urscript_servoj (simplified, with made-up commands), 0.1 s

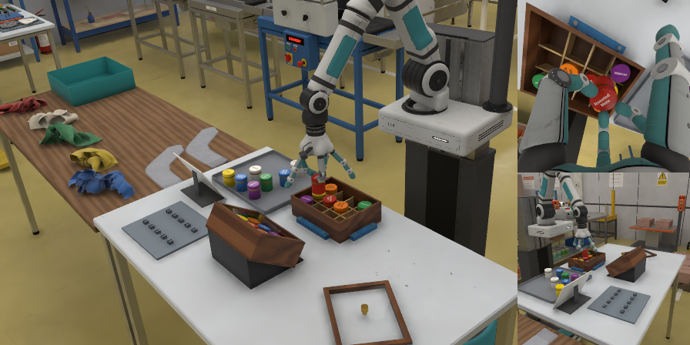R joints 17 17 128 5 33 103, 459 -107 133, 5 3 -100, -55 -84 -5, 36, tips 0 -27 133, 102 -33 138, 15 21 133, -15 21 133, -100 -32 139. Torso joints 758. Base. Camera 1601 1039 1044, -55 -69 -48, -74 66 -10
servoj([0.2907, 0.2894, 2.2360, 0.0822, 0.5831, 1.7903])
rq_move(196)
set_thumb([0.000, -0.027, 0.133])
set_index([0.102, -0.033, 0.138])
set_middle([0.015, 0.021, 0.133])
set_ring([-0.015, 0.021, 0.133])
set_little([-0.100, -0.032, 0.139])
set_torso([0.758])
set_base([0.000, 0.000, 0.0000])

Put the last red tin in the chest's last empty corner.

servoj([0.1813, 0.2980, 2.2311, 0.1227, 0.5620, 2.0009])
rq_move(221)
set_thumb([0.000, -0.024, 0.131])
set_middle([0.014, 0.019, 0.131])
set_ring([-0.014, 0.019, 0.132])
set_base([0.000, 0.000, 0.0001])
